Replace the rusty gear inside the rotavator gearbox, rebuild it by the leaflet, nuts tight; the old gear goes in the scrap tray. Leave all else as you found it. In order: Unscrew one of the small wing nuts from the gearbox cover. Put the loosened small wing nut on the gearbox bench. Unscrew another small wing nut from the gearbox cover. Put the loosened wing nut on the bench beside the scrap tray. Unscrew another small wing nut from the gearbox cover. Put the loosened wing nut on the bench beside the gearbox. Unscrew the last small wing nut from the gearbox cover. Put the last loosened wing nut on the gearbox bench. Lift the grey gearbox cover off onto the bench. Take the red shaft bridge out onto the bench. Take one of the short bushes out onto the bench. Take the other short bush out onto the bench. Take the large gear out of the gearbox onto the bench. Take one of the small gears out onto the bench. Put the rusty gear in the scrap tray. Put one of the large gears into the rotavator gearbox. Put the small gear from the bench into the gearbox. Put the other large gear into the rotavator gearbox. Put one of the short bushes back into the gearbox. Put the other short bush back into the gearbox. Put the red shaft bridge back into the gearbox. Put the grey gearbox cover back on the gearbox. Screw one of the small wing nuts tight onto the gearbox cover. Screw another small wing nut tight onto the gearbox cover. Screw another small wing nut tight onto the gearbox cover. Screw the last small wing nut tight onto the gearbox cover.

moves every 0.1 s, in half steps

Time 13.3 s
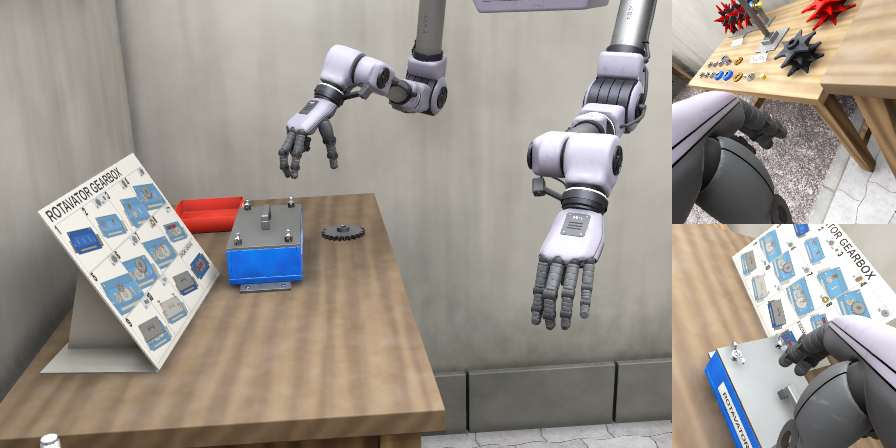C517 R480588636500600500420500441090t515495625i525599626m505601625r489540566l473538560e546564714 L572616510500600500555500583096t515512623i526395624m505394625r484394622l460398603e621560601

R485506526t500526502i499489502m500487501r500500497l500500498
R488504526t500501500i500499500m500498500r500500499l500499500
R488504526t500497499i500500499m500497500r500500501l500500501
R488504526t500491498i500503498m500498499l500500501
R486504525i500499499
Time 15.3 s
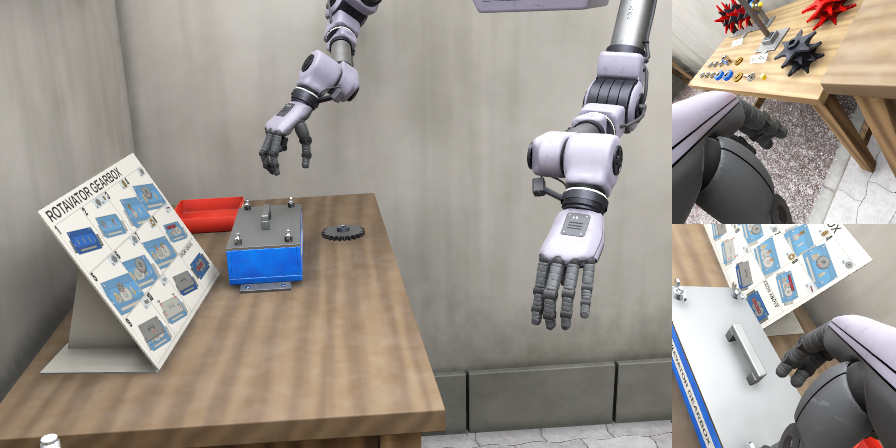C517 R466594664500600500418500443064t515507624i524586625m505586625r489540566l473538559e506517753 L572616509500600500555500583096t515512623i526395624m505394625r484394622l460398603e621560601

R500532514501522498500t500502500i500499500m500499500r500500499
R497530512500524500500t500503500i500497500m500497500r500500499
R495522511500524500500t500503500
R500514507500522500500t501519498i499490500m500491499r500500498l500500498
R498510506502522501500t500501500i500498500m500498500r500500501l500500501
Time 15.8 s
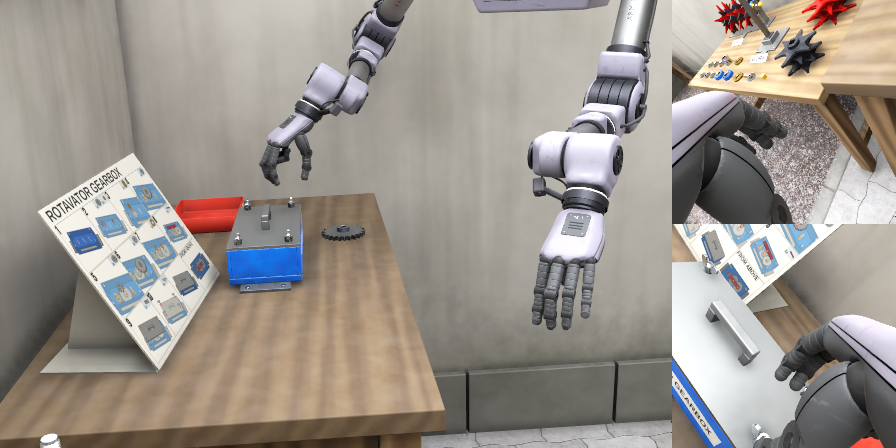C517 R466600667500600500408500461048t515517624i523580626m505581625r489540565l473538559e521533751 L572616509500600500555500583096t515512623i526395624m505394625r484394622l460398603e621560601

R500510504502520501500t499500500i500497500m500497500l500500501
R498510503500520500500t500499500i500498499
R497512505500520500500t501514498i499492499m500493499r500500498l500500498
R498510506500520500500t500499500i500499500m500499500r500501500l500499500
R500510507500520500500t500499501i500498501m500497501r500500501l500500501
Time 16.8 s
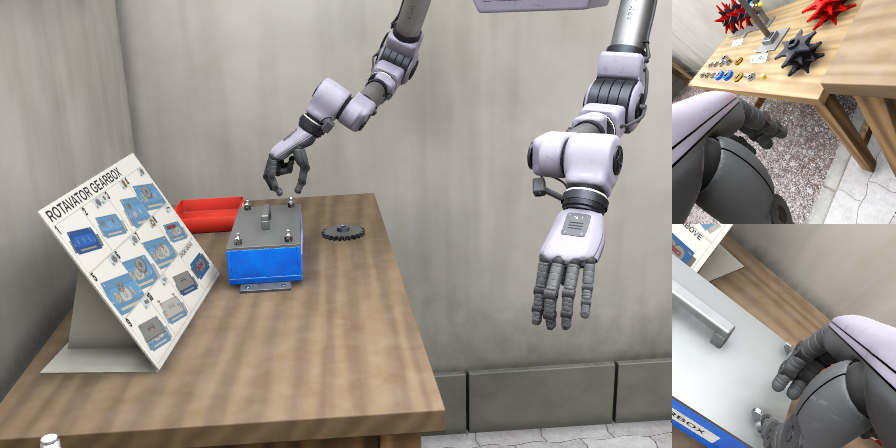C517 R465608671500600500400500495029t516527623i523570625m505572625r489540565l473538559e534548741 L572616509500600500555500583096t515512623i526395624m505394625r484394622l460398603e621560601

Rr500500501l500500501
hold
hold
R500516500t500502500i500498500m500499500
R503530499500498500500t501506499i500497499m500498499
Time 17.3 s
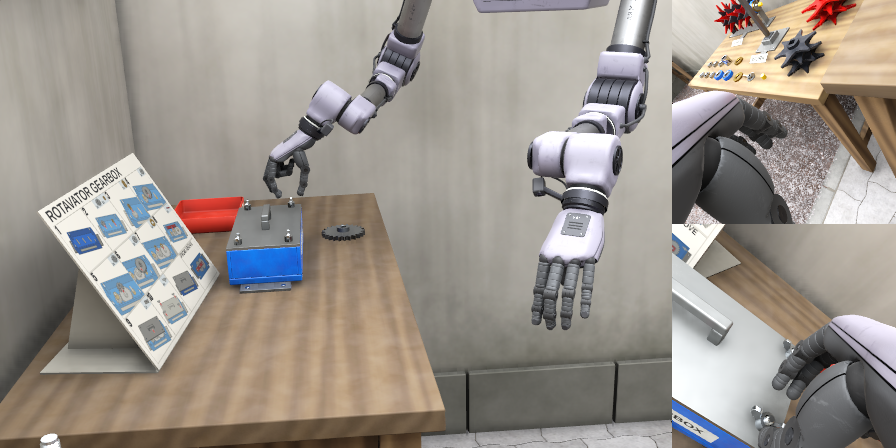C517 R465610671500600501400500496033t515523624i523571625m505571625r489540566l473538559e535549740 L572616509500600500555500583096t515512623i526395624m505394625r484394622l460398603e621560601

R503532499t502522494i499489497m500490497r500500498l500500498
R500524500500498500500t500502500i500498500m500498500r500500501l500500501
R499514502t499499501i500499501m500498501r500500501l500500501
Rt499490503i500500502m500499502r500500501l500500501
Ri500497500m500497501
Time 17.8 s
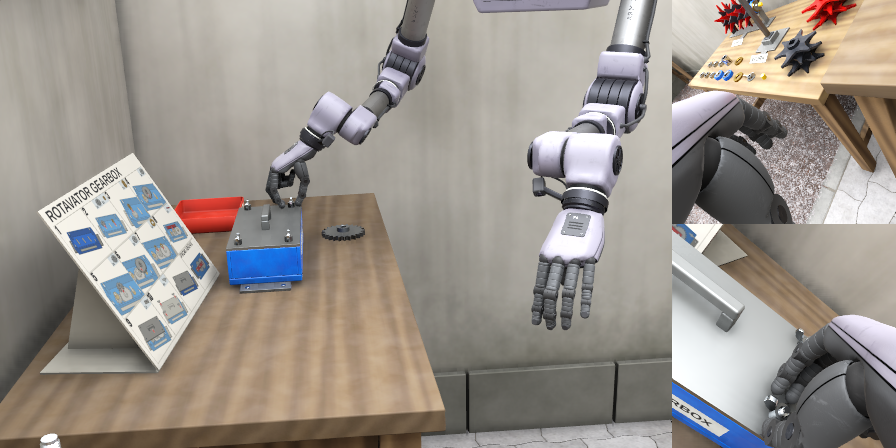C517 R465616671500600501400500495021t515530624i522566625m505567625r489540566l473538560e537551738 L572616509500600500555500583096t515512623i526395624m505394625r484394622l460398603e621560601

Ri500495500m500496500
Ri499494500m500495500
Rm500495500
Ri499494500m500495500
Ri499494500m500495500
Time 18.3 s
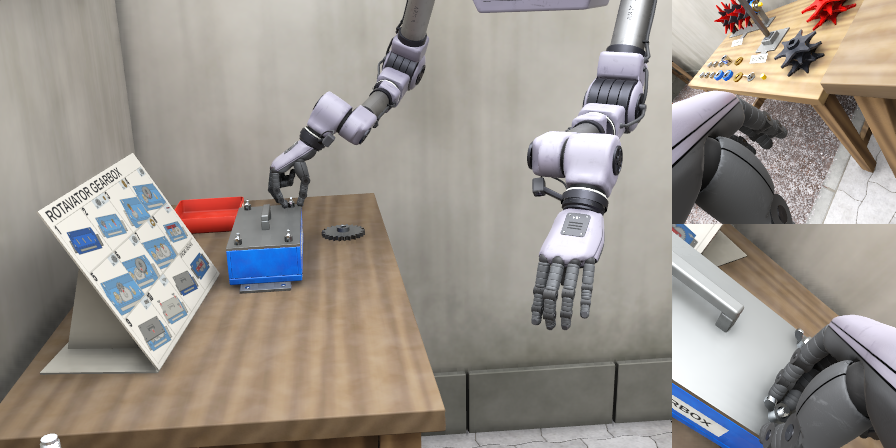C517 R465615671500600500400500495019t515526625i522560626m505560625r489540566l473538560e537551738 L572616509500600500555500583096t515512623i526395624m505394625r484394622l460398603e621560601

Ri499494500m500495500
Rt500504499i499494499m500499499
Rt502518495i499492496m500493496r500500498l500500498
R503502499t504534486i499484491m500485491r500500497l500500497
Rt506544475i498477486m500478486r500500497
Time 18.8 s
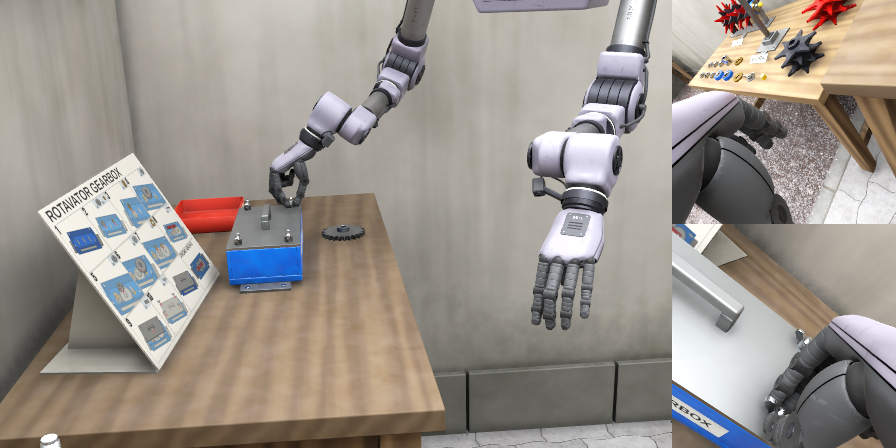C517 R465616671500600500400500495005t516534623i521553625m505556625r489540564l473538558e537551738 L572616509500600500555500583096t515512623i526395624m505394625r484394622l460398603e621560601

R502500501500494500500t506542474i498476486m500476485r500500497l500500498
R502498501500462500500t505541475i498476487r500500497l500500498
R504498500500426500500t505539478i498477488m500477486r500500497l500500498
R504500500498406499500t505539477m500476486r500500497l500500498
R503500502498406499500t505541475i498476487m500475485r500501497l500500498
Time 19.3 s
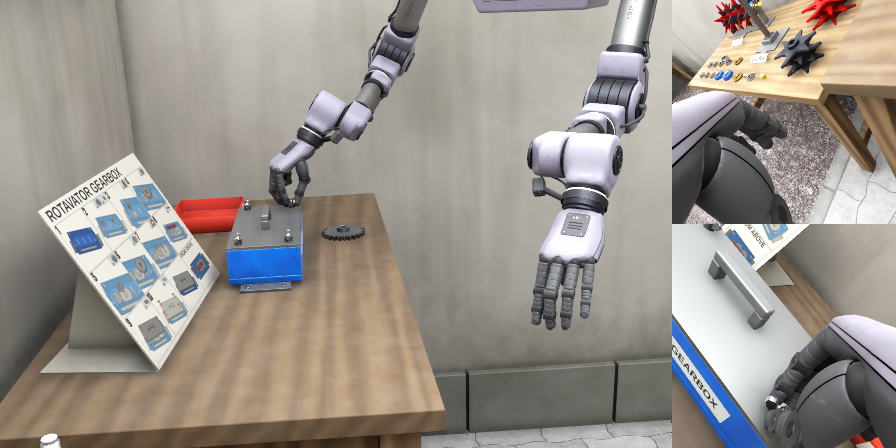C517 R466616671500600501412500453003t516536622i521552624m505556625r489540560l473538555e530541748 L572616509500600500555500583096t515512623i526395624m505394625r484394622l460398603e621560601

R505500503498406499500l500501498
R503500502500414500500t504535481i498480490m500480488
R501498503500442500500t501514495i499492497m500492496l500500501
R502500501500476500500t501500500i500501500m500500499r500499501
R500500500t500499500m500501500
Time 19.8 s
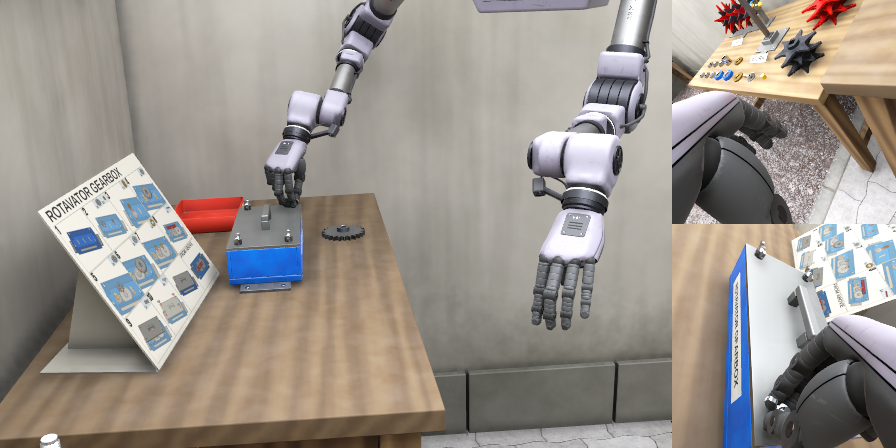C517 R466615671499600500454500411006t516534623i521553625m505557625r488541558l473538554e515526753 L572616509500600500555500583096t515512623i526395624m505394625r484394622l460398603e621560601

Ri500501500
Rt500500499m500501500
Rt500498499i500502499m500502499
Rt499494500i501508499m500507499r500500502l500500501
Rt499490501i501516499m500511500r500500505l500500503
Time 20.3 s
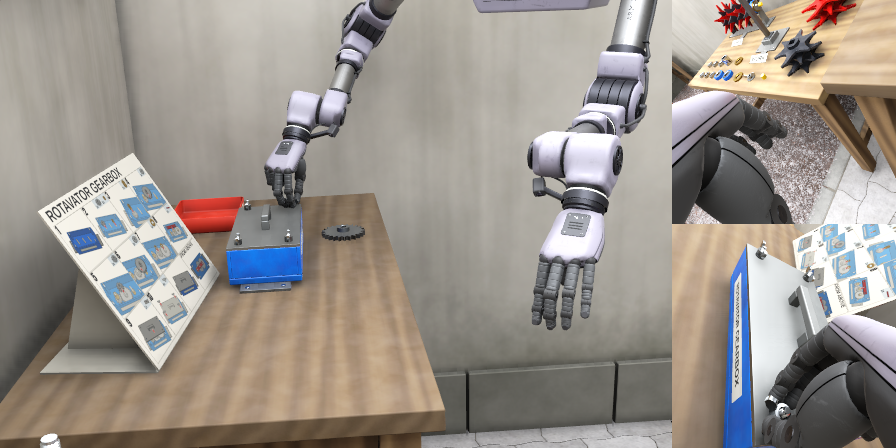C517 R466615672500600500454500411013t516531622i521557624m505561624r489540559l473538555e514526753 L572616509500600500555500583096t515512623i526395624m505394625r484394622l460398603e621560601

Rt499489502i502517501m500512501r500500505l500500504
Rt499491501m500509501r500500504
Rt500496501r500500503l500500502
hold
hold
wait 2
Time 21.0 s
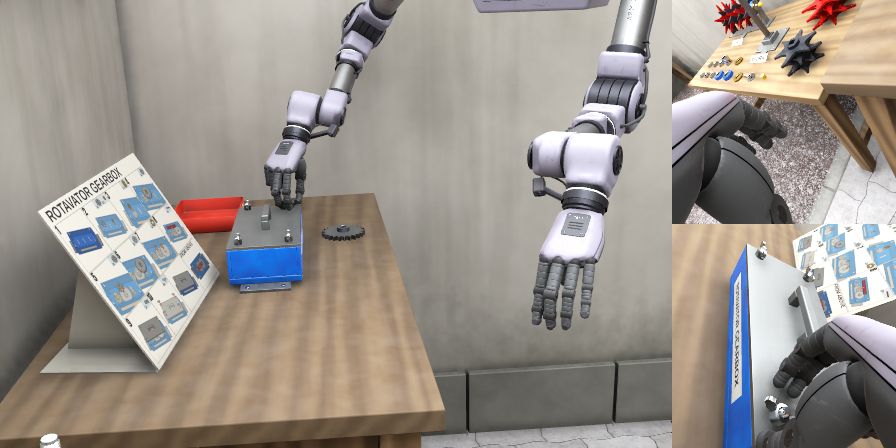C517 R466615672500600500454500411039t515520624i523574625m505574625r489540566l473538559e514526753 L572616509500600500555500583096t515512623i526395624m505394625r484394622l460398603e621560601

R471500500500502500500
R444498497500506500500
R443498482500508500500t499500500
R466500461500508500500
R497500450500508500500
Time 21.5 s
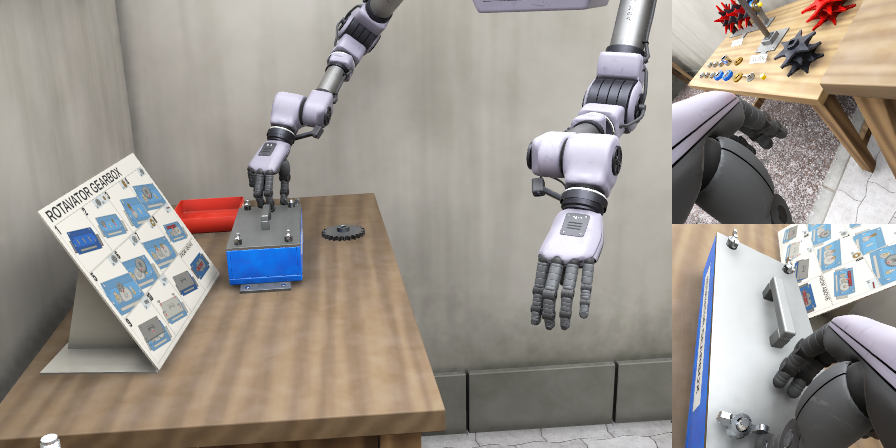C517 R457615668500600500450500414041t515517625i523574625m505574625r489540566l473538559e511530748 L572616510500600500555500583096t515512623i526395624m505394625r484394622l460398603e621560601

R518498450500508500500t500503500
R540498468500508500500t501504500
R551500490500508500500t503505500
R550502515500508500500
R536502540500508500500t504500500
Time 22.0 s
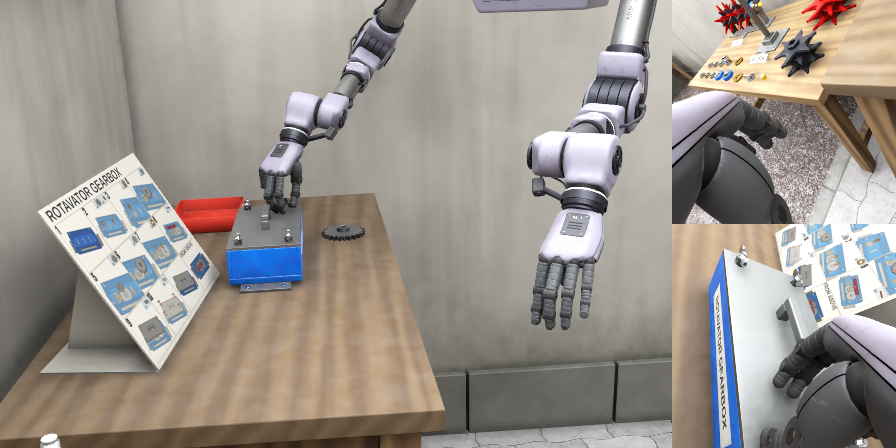C517 R464615662500600500444500417035t514523624i523573625m505573625r489540566l473538559e520537747 L572616509500600500555500583096t515512623i526395624m505394625r484394622l460398603e621560601

R507500555500508500500t502497500
R482500553500508500500t501496500
R459500533500508500500t499495500
R449500512500508500500t498495500
R450500485500508500500t497496500
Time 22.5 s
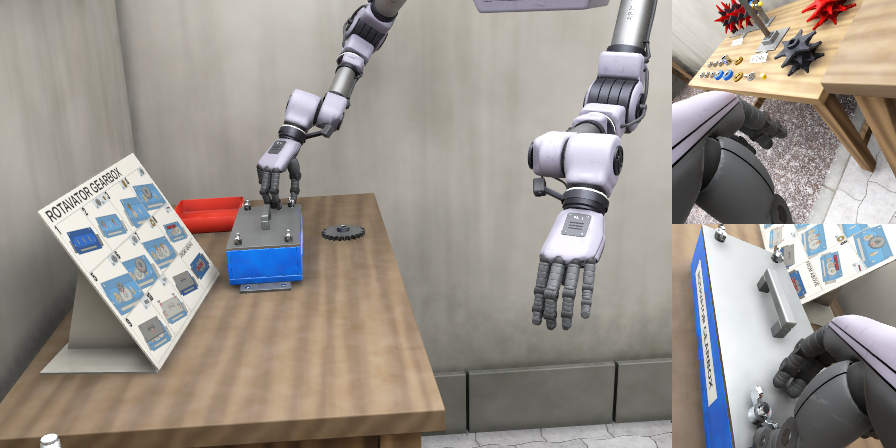C517 R460615672500600500438500422040t518519624i523574625m505574625r489540566l473538559e515528751 L573616509500600500555500583096t515512623i526395624m505394625r484394622l460398603e621560601

R463500464500508500500t496499500
R490498449499508502500t497502500
R517498449499508502500t498505500
R539498466500508500500
R549498487500508500500t503507500
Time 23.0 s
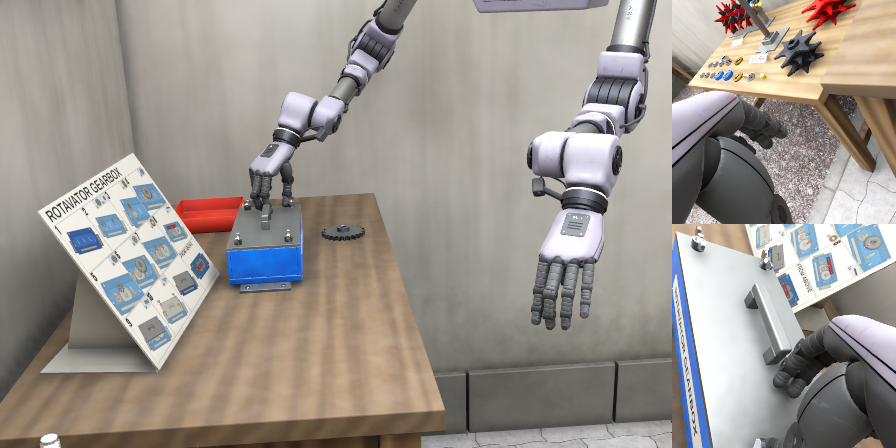C517 R459615663500600500432500427041t510517624i523574625m505574625r489540566l473538559e520540744 L572616510500600500555500583096t515512623i526395624m505394625r484394622l460398603e621560601

R550500515500508500500t505505500
R542502539500508500500t505501500
R514502552500508500500t503497501
R485502552500508500500t502495501
R462500537500508500500t500495501
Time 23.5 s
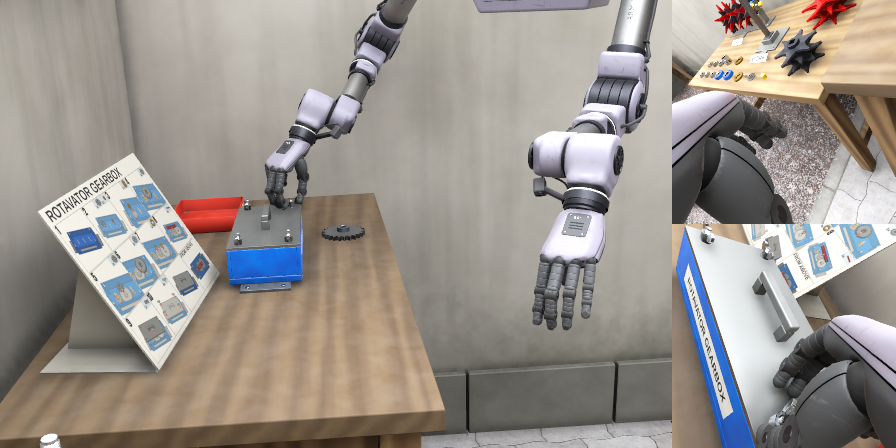C517 R465615670500600500427500431034t517524624i523574625m505574625r489540566l473538559e521533751 L573616509500600500555500583096t515512623i526395624m505394625r484394622l460398603e621560601

R449500517500508500500t498495500
R450500489500508500500t496497500
R461498465500508500500
R488498449500508500500t497503499
R512498448500508500500t499505499
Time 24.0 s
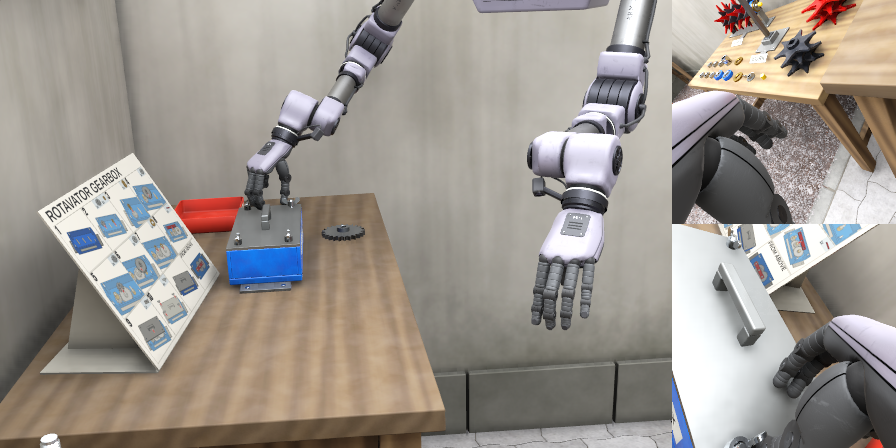C517 R455615668500600500422500438044t513515625i523574625m505574625r489540566l473538559e518538745 L572616510500600500555500583096t515512623i526395624m505394625r484394622l460398603e621560601

R536498463500508500500t501506499
R550498482500508500500t503505500
R551500509500508500500t505503500
R544502535500508500500t504499501
R518502552500508500500t503497501
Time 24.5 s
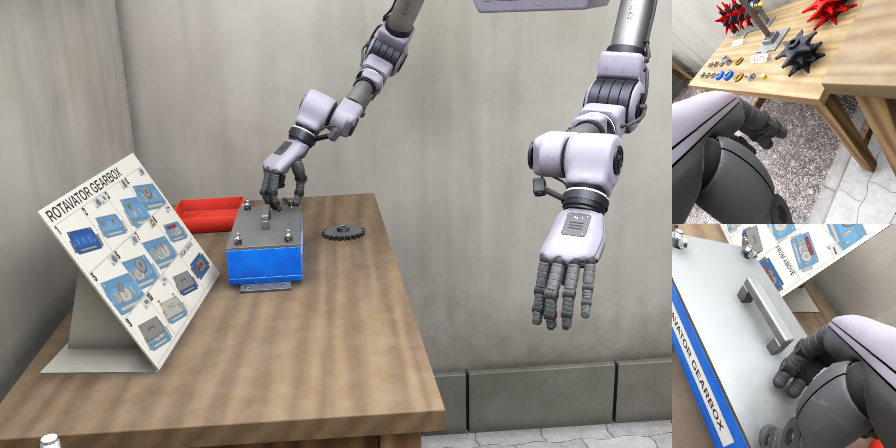C517 R465614666500600500418500443034t516524624i523574625m505574625r489540566l473538559e527541746 L573616509500600500555500583096t515512623i526395624m505394625r484394622l460398603e621560601

R491502554500508500500t501496501
R466500535500508500500t499496500
R457498515500508500500t497496500
R481498504
R514500504t497500500
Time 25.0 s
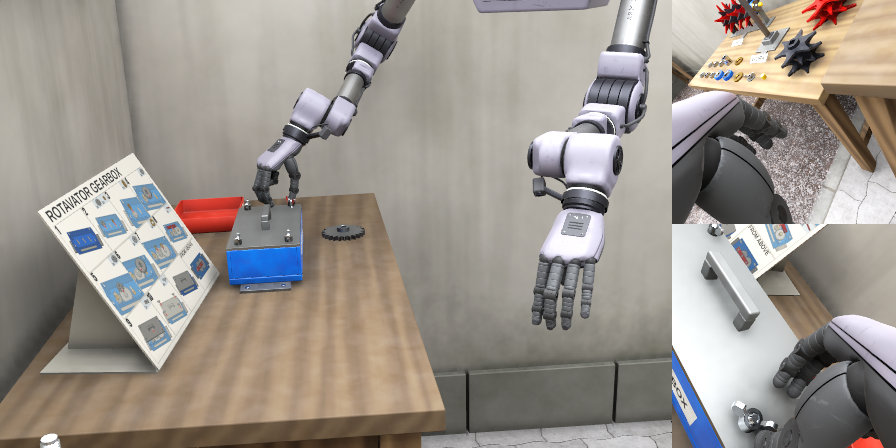C517 R459614674500600500414500449040t516519624i523574625m505574625r489540566l473538559e521534750 L572616509500600500555500583096t515512623i526395624m505394625r484394622l460398603e621560601

R535502494t499501500
R538502482
R522500481
hold
R500500500
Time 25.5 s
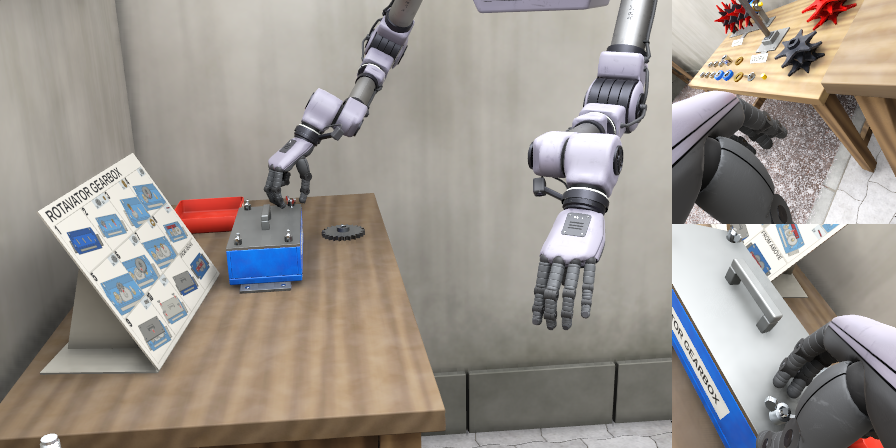C517 R466615671500600500414500449039t515520624i523574625m505574625r489540566l473538559e527538750 L572616509500600500555500583096t515512623i526395624m505394625r484394622l460398603e621560601

hold
Rt500502500i500499500m500498500
Rt500505500i500496500m500495500
hold
Rt500505500i500496500m500495500
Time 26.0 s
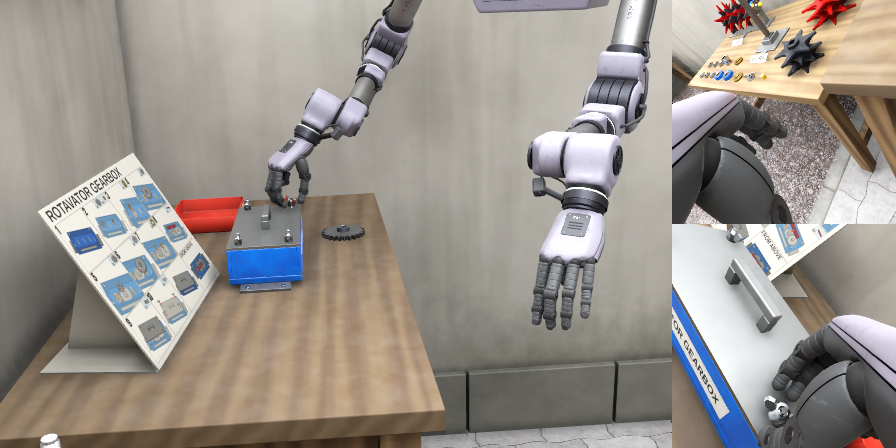C517 R466615671500600500414500449031t515524624i523570625m505569625r489540566l473538559e527538749 L572616509500600500555500583096t515512623i526395624m505394625r484394622l460398603e621560601

Rt500504500i500496500m500495500
Rt500504500i500496500m500495500
Rt500504500i500496500m500495500
Rt500504500i500496500m500495500
Rt500504500i500496500m500495500
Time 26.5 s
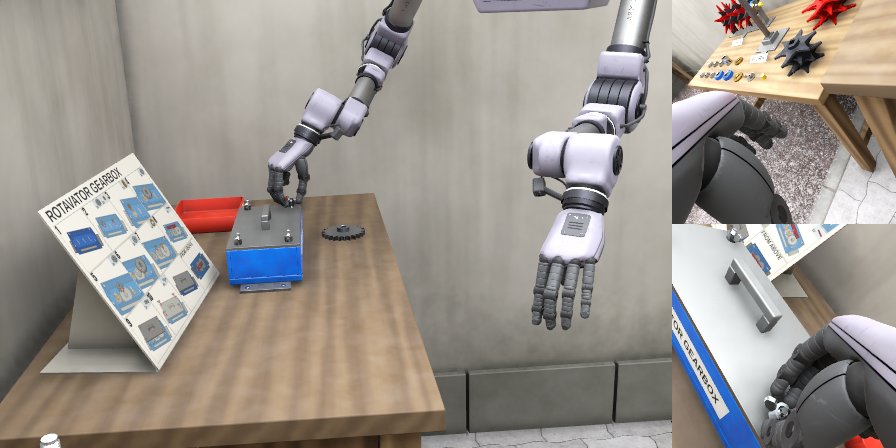C517 R466615671500600500414500449018t515530624i522564625m505561625r489540566l473538559e527538750 L572616509500600500555500583096t515512623i526395624m505394625r484394622l460398603e621560601

Rt500504500i500496500m500495500
Rt500504500i500496500m500495500
Rt500505500i500495500m500495500
Rt499500500i500495500m500500499
Ri500495500m500500499
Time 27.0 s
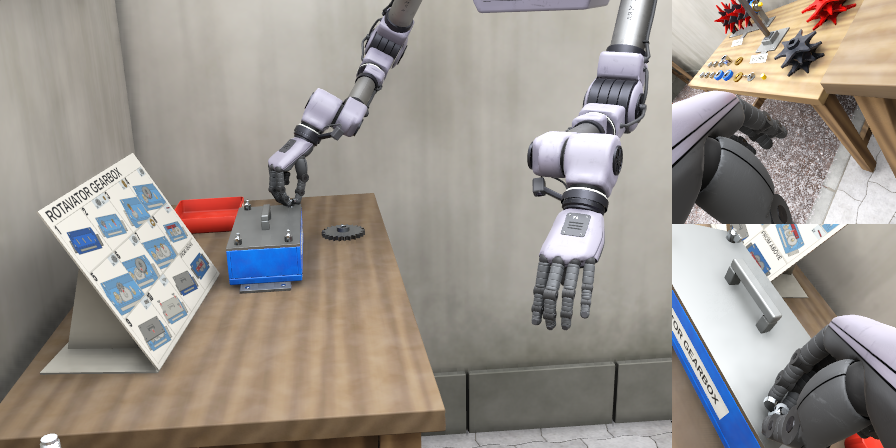C517 R466615671500600500414500449010t515532625i521557625m505558626r489540566l473538559e527538750 L572616509500600500555500583096t515512623i526395624m505394625r484394622l460398603e621560601

Rt500499499i500495500
Ri500495500
Rt500505499i500499499m500498499
Rt501512497i500496498m500495498r500500498l500500499
R502500501500494500500t501515496i500495497m500494497r500500497l500500497
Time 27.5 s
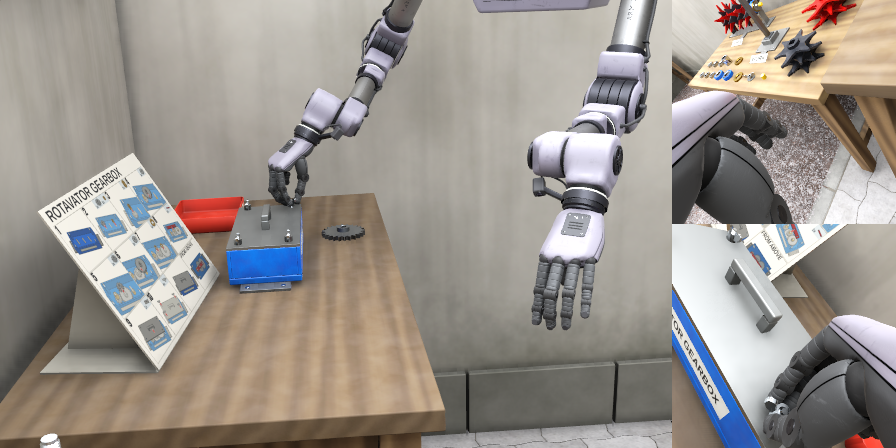C517 R466615671500600500414500448007t515534624i521554625m505558625r489540565l473538558e527538749 L572616509500600500555500583096t515512623i526395624m505394625r484394622l460398603e621560601

R502500501500466500500t501515495i499493497m500493496
R501500503500434500500t501514496m500492497r500500497
R501498503500418500500t501514495m500492496r500500497l500500498
R501496503500420500500t502518494i499492497m500490496l500500498
R499486502500448500500t502519493i499491496m500489495r500500497l500500498
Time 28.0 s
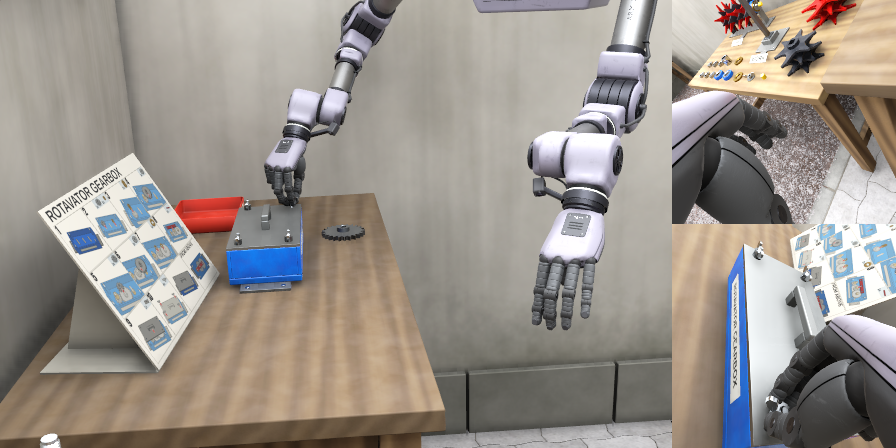C517 R466614672500600500457500410005t516535624i521554625m505558625r489540560l473538555e514525753 L572616509500600500555500583096t515512623i526395624m505394625r484394622l460398603e621560601

R497476501l500501498
R497474501r500501497l500501498
R500474500l500501498
R503484499t500514495i500495498m500492496r500501498l500501498
R503494499t500513496r500501499
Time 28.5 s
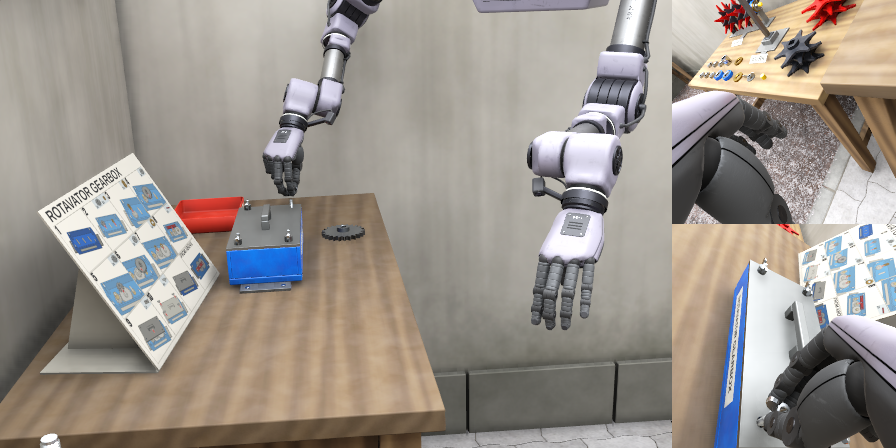C517 R466609672500600500460500408005t515535624i521553624m505558625r488541557l472539552e505514754 L572616509500600500555500583096t515512623i526395624m505394625r484394622l460398603e621560601

Rr500501499l500501499
R500500500500498500500r500502499
hold
hold
R517500496500502500500
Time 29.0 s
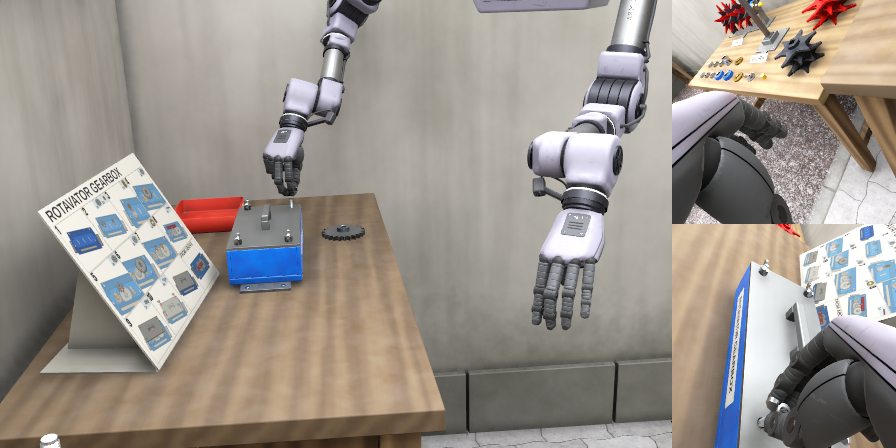C517 R466609672500600500461500408006t515535624i521553624m505558625r488543556l472540551e504513754 L572616509500600500555500583096t515512623i526395624m505394625r484394622l460398603e621560601

R535500490500504500500t501513496i500496499m500493497
R564500482500506500500t501512496
R585500476500510500500t501511497
R598508473498514499500t501510497i500496499m500493497
R602518471498516499500t501511496
